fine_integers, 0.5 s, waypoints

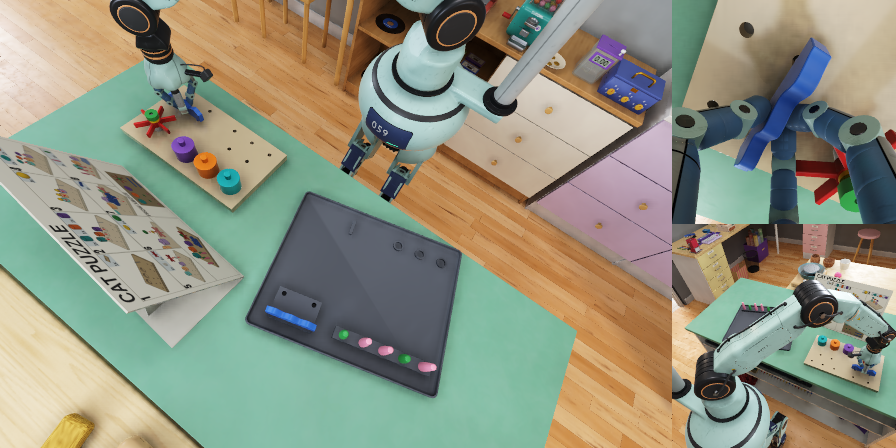R 385 -447 56, -5 -2 -100, 100 2 -5, 7, tips 0 -18 146, 6 4 145, -8 4 144. Base. Camera 697 154 688, -41 -13 -90, -57 81 14
38538,-44723,5585,-21882,-22276,722,715,0,-1850,14597,592,424,14508,-786,430,14392,0,0,0

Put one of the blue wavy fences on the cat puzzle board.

38479,-44804,4510,-21887,-22284,721,0,0,-507,13930,179,-652,14043,-546,-221,14059,-4,0,0
